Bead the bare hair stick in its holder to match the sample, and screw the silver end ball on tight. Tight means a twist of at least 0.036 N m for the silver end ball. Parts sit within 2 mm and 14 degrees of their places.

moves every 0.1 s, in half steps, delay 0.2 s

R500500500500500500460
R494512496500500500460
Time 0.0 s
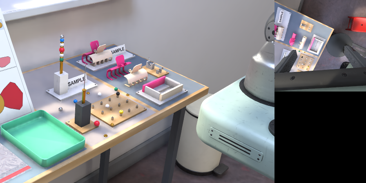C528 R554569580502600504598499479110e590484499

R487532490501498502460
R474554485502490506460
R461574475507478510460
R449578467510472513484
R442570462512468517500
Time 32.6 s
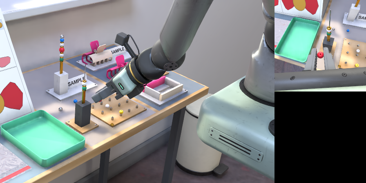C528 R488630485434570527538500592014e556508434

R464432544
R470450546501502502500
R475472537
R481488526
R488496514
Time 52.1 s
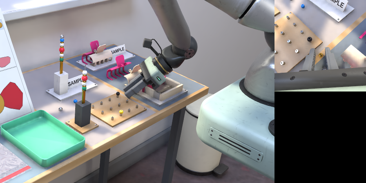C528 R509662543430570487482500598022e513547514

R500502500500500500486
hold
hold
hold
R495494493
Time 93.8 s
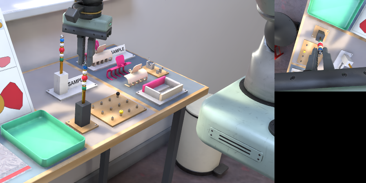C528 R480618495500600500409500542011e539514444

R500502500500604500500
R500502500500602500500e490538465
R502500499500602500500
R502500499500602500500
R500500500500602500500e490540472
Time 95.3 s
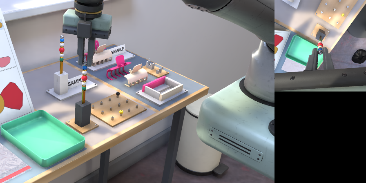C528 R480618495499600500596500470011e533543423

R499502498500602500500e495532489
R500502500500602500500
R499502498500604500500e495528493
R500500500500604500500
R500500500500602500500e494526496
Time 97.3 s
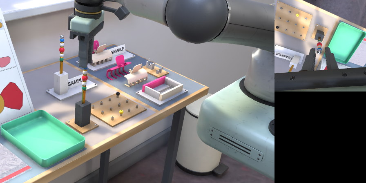C528 R480618495500600500495500400022e531552421

R500500500502398499500
R500500500502398499500
R500500500500396500500e506472508
R500500500500396500500
R500500500500398500500e507472510
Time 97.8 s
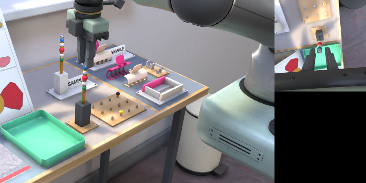C528 R480618495500600500581500442022e532544423

R500498500500398500500
R500500500500396500500e506468515
R500500500500396500500
R500500500500398500500e507468517
R500500500500398500500
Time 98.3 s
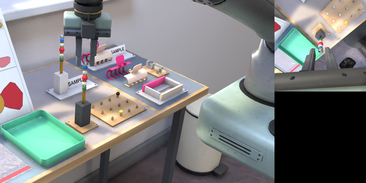C528 R480618495500600500593500537022e534535427

R500500500500398500500e507466521
R500498500500396500500
R500500500500396500500e508464523
R500500500500398500500
R500500500500398500500e508466529
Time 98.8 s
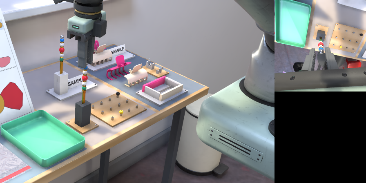C528 R480618495500600500519500598022e536525433

R500498500498396501500
R500500500500396500500
R500500500500398500500e507470532
R500500500500398500500
R500500500500398500500
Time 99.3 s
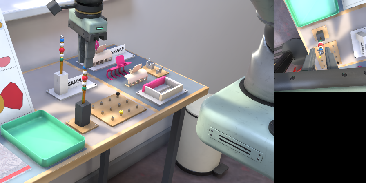C528 R480618495500600500427500569022e539516442

R500498500500398500500e507472536
R500498500500396500500
R500500500500396500500
R501500502500406500500
R500500500500442500500
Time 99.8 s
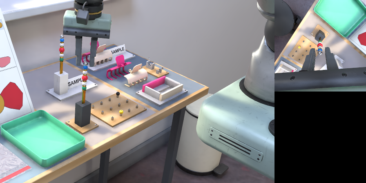C528 R480618495500600500403500476022e541507453

Re500500500
hold
hold
R500500500500500500486
R500500500
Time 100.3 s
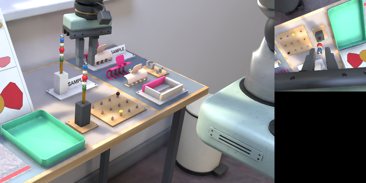C528 R480618495500600500418500443022e542506455

hold
hold
R500500500500508500500
R500500500500544500500
R500500500499584498500
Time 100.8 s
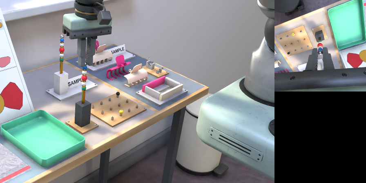C528 R480618495499600500417500444011e541506455

R500500500499600498500e491528458
R500500500500602500500
R500500500502602499500
R500500500500602500500
R500500500500604500500e490534461
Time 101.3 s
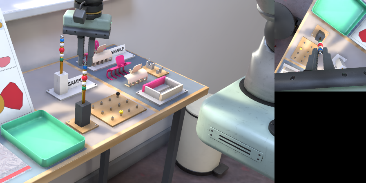C528 R480618495500600500403500523011e539513445

R500500500500604500500
R499500498500602500500
R500500500500602500500e490538467
R502500499500604500500
R502502499500604500500
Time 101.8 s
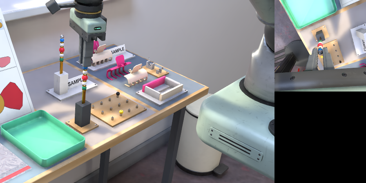C528 R480618495500600500467500595011e537522435

R502502499500602500500e491540473
R501502497499602498500
R501502497499604498500e491540478
R500502500500604500500
R499502498500602500500
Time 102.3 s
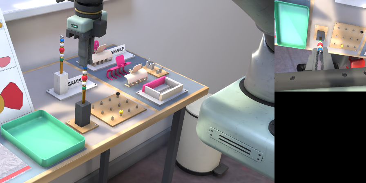C528 R480618495500600500562500579011e535533428

R500502500500602500500e492536482
R500502500500604500500
R500502500500604500500e494534485
R500502500500604500500
R500500500500604500500e493532490
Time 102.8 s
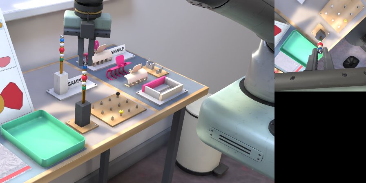C528 R480618495500600500600500491012e533542423

R500500500500604500500
R502502499498604501500e493528494
R502502499497604499500
R502500499499604498500e493528494
R502500499499602498500
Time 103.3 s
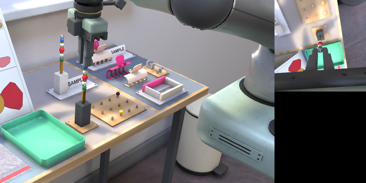C528 R480618495499600500546500411012e531550421

R501500497500602500500e496526495
R501500497498604501500
R501502497498596501500
R500502500500560500500e497512499
hold
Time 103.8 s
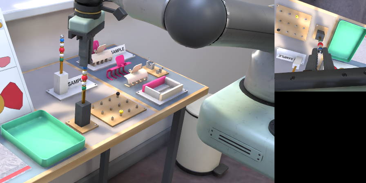C528 R480618495500600500451500413011e530556420

hold
R499500498498500501500
R499500498498500501519
R500500500500500500500
hold
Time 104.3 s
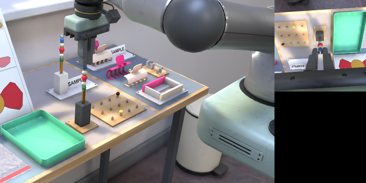C528 R480618495500600500436500423011e530557420

hold
R500498500500500500504
R500488500
R502474499500500500511
R510454498e508480499
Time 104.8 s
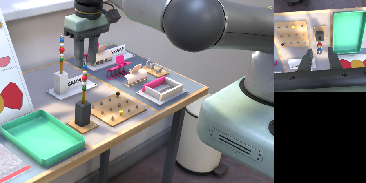C528 R480617495500600500436500423034e530557420

R523440497500500500511e515476494
R538440497
R547448497500500500504
R540464496
R525478498
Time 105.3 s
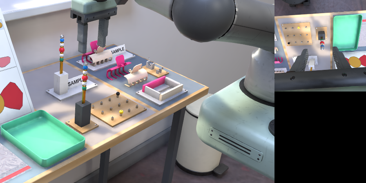C528 R486603495499600500436500423060e535549417

R511490500
hold
R500500500
hold
hold
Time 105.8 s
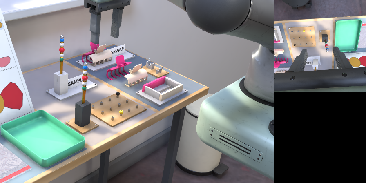C528 R491599494500600500436500423060e537547416

hold
hold
hold
hold
hold
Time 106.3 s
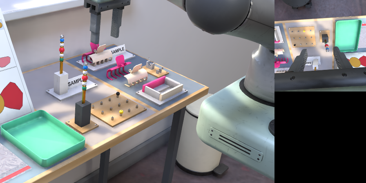C528 R491599494500600500436500423060e537547416

hold
hold
hold
hold
hold
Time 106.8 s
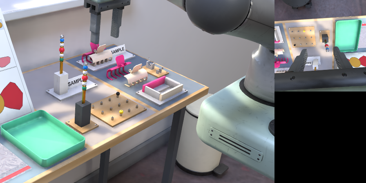C528 R491599494500600500436500423060e537547416

done
